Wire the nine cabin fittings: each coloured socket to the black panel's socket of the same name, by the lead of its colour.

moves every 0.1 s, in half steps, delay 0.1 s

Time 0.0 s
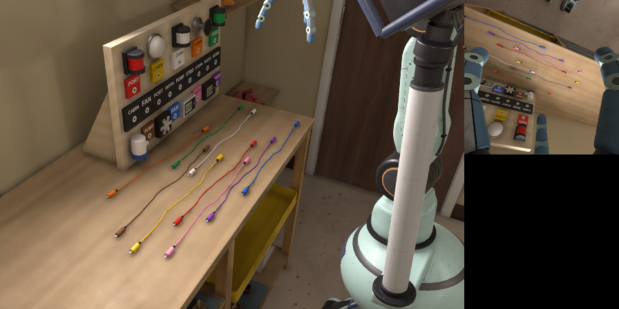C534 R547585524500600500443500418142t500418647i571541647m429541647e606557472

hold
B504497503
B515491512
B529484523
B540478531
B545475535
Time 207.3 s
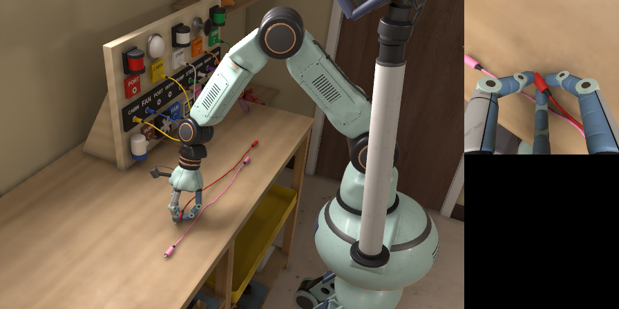C534 R478713491484594471545533583015t500481646i512507645m488507645e537583505

R498468498t500505498i495496497m505496497
R498448506502504504500t500505498i494496497m506496497
R500430528510512514500t500506498i493496497m507496497
R501418548518518524500t500507497i492496496m508496496
R501416564522526532500t500508497i491496496m509495496
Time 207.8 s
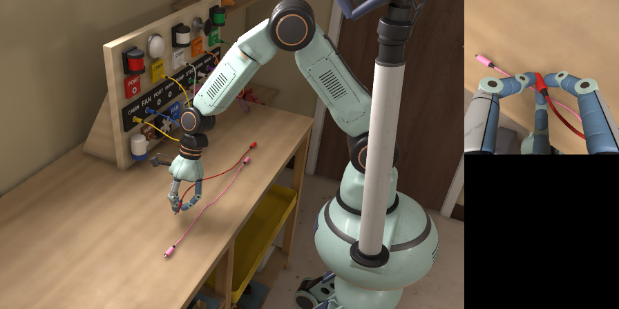C534 R477702493479594475547533582011t500483645i511506644m489506644e545576504

R501424570524530538500i490495495m510495495
R501438564522526536500t500509496i489495494m511494494
R503450556520522530500i488494493m512494492
R503456552518520526500t500510495i487494493m513493492
R505450560518524532500t500511495i487493492m514493492
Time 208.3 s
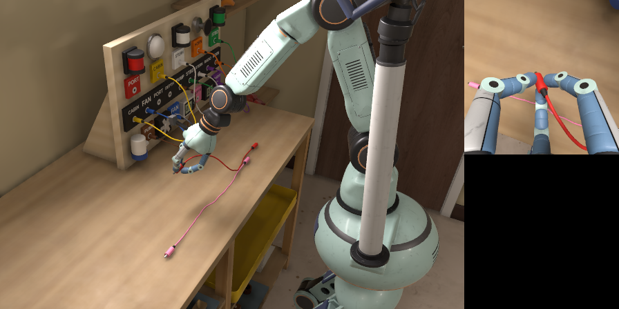C534 R477683511448585502556533576010t500484645i510506644m490506644e566564503

R507436574521528540500t500512494i486493491m514493491
R509430580523530544500t500512493i485493490m515492490
R509432586525532544500t500513493i484492490m516492490
R503448594527530544500t500514493i483492490m517491489
R499468604527530546500t500514492i482491489m518491488
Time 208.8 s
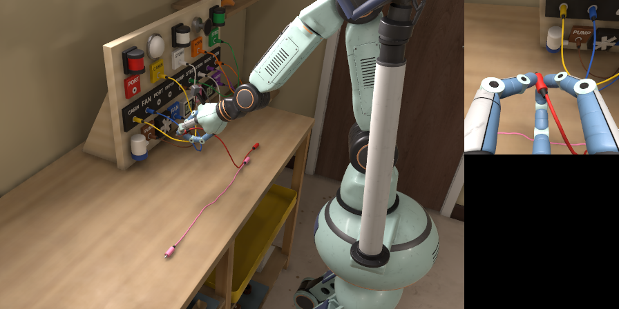C534 R479665531426558533561540568009t500485645i510506644m490506644e578560502

R493500610527528544500t500515492i482491488m519490487
R485528612525526542500t500516491i481490487m520490486
R477546612520518534500i480490486m521489486
R469554610514510522500t500517490i479489485m522489485
R465550600508506512500t500518490i478489485m522489484
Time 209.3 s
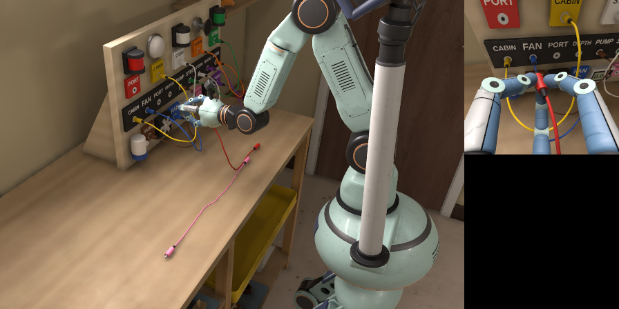C534 R476664561421518559560548564009t500485645i509506644m490506644e554572513

R463544590t500520489i477486483m523486483
R461534566i476486482m524486482
R461528548t500521488i475485481m525485481
R472518528t500522487i475485480m526485480
Rt500523486i474485479m527485479
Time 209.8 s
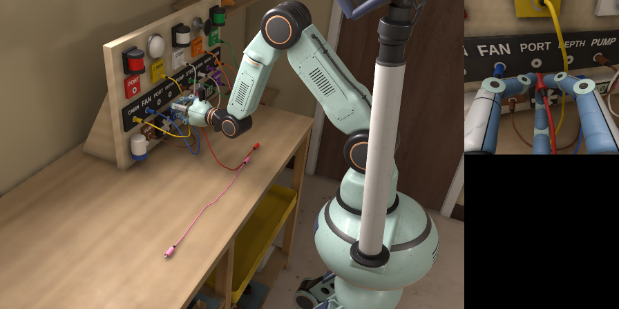C534 R466674582422512562559549565008t500485645i509505643m490505644e542586527

Ri473484478m528485477
Rt500524485i472484477m528484477
Rt500525484i472484476m529484476
R496502502i471483475m530483474
R490502508500500498500t500526483i470483474
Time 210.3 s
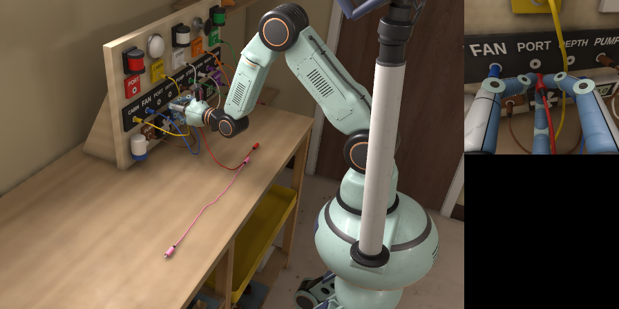C534 R465675583422512562559549565008t500486645i509505643m490505644e542587528

R484502512t500527482i470483473m531483473
R482502512498500498500i469482472m532482472
R482502510t500528481i469482471m532482471
R484500510t500529480i468482470m533482469
R484500508i467481469
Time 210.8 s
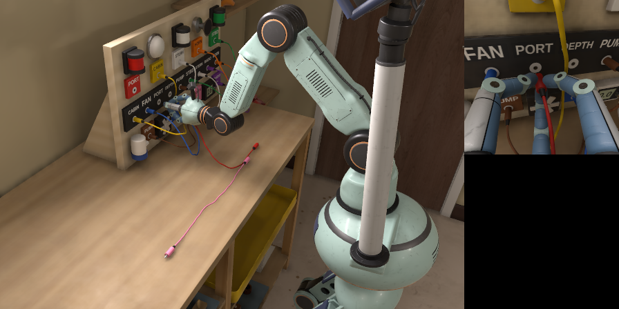C534 R461675586422513562559549564007t500486645i509505643m491505643e541588528

R486500508t500530479i467481468m534481468
R486500506
R484500508
R480502510
R478502512
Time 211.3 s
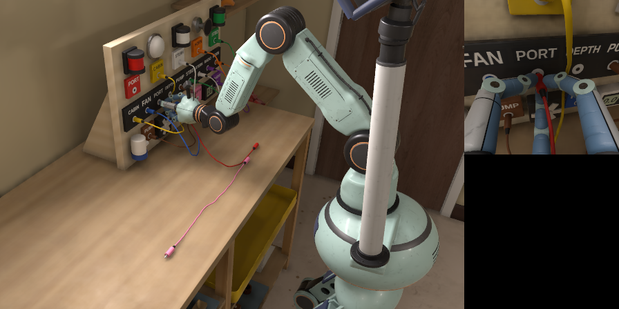C534 R457675588422513562559549564007t500486644i509505643m491505643e540590529

R476502512
R478502512
hold
hold
R492502506
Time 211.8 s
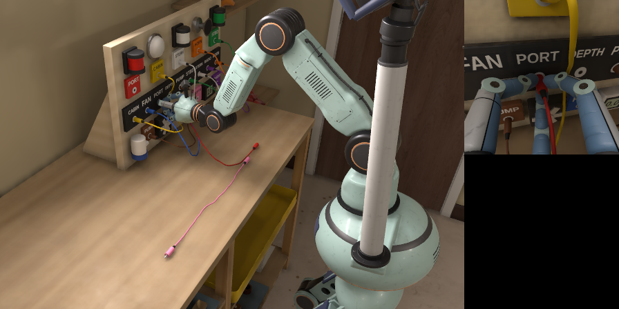C534 R456675588422513562559549564007t500487644i509506643m491506643e539591529

R498502502t500528480i467480469
R498502502t500520487i476485480m525485480
Rt500502498i496497497m504497497
Rt500489502i512507503m488507503
R496502502t500487502i515509503m485509503
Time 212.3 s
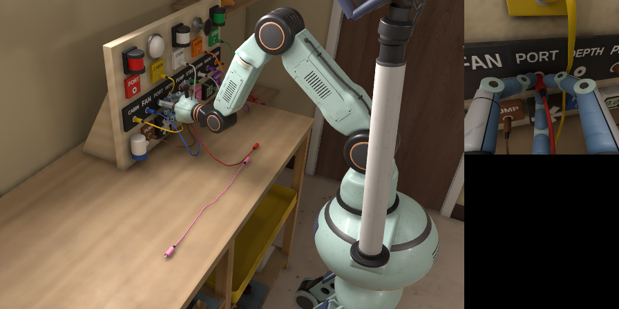C534 R456675588422514562559549564010t500484644i510506643m490505643e539590529

Rt500487503i516509504m484510504
Ri507504502m493504502
Rt500491503
Rt500491503i499500500m501499500
Rt500490503
hold
Rt500490503
Rt500490503
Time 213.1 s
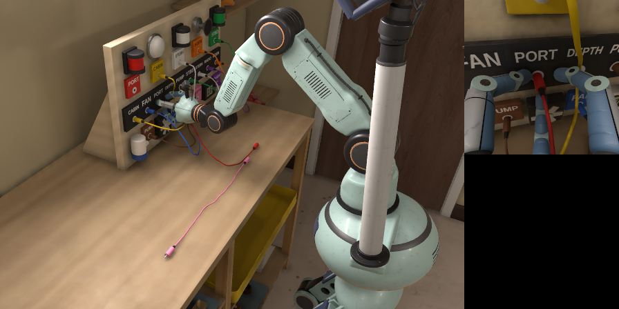C534 R456675588422514562559549564037t500475645i524514647m476513647e539590529

R500500498t500489504
R524498484
R550494467
R565478437t500502499
R563460411t500512498i495497500m506497500
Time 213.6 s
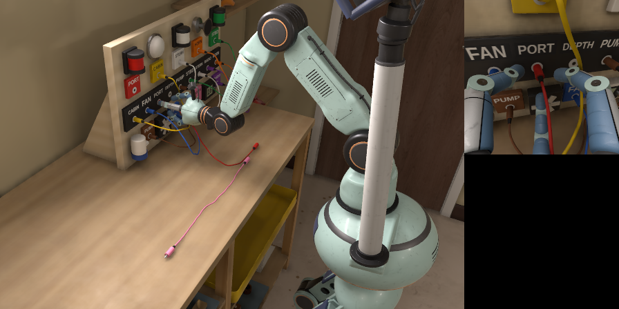C534 R463674583422514562559549564044t500465649i524514647m476513647e541588528

R553446399t500512498
R547438399498504500500t500509499i495497500m506497500
R557440421490516502500t500506498i495497498m506497498
R567450453480528506500t500514494i484490492m517490491
R566480491470540508500t500505498i494496497m507496497
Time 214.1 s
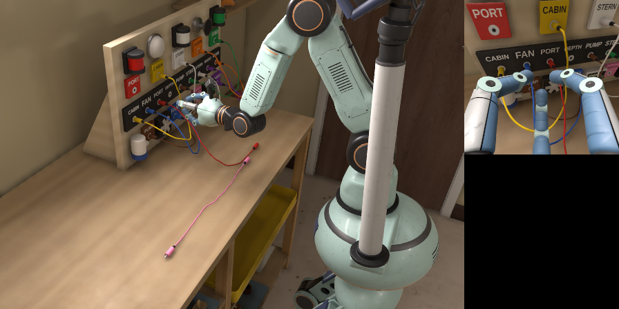C534 R479660560427516567563553557022t500480646i516510646m485509646e554571511

R558508519462548510500t500508497i490494495m510494495
R552526531460554511500t500494503i508504504m491505504
R550532531460554511500
R550536531460554511500i508505504
R548534531462554514500m496503502
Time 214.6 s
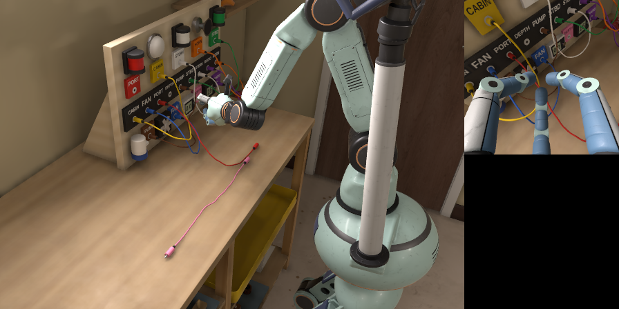C534 R495664565458536583571571505018t500482646i515508645m486508645e562566505

R546536531462554514500
R546538529462554514500
R546538529464554516500
R548538527464552516500
R548540527464552516500
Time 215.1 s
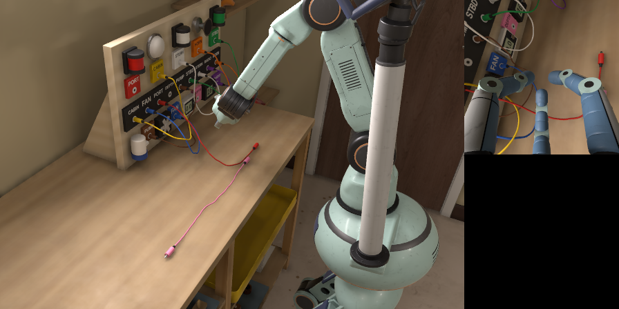C534 R508675572492561578547571449022t500481646i517510646m484510647e562567508

R548540527466554518500
R548542527466554520500
R548542527468554520500
R552544527468554520500
R552546525470554520500
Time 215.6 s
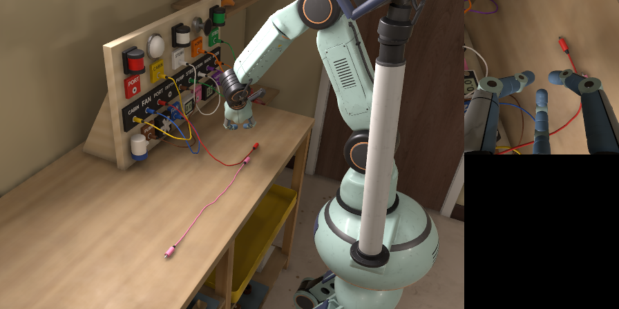C534 R522687579512583554501554416022t500481646i517510646m484510647e562568515

R546548523474550520500
R540552521478544518500
R528556512484528512500
R516554506492516506500
R506534502
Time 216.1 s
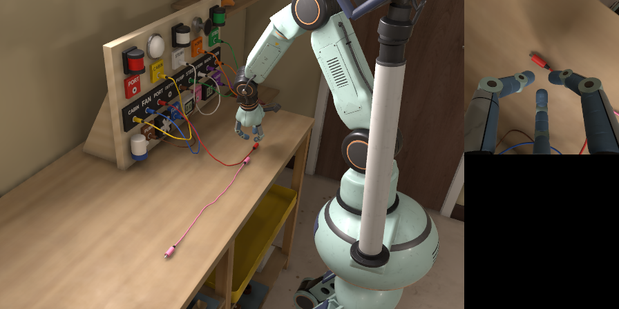C534 R532702583514594530462533414022t500481646i517510646m484510647e561573526

hold
R500500498
hold
R500502502
R508518516500498502500
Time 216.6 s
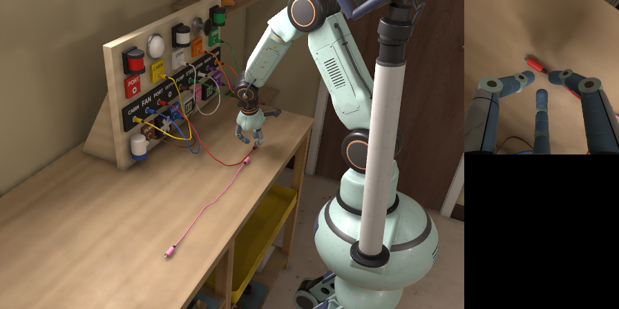C534 R533705583515594530460533415022t500481646i517510646m484510647e559575529

R518532528
R514534522
R504528508t500498500i502501500m498501500
R500520500
R500514500500498500500
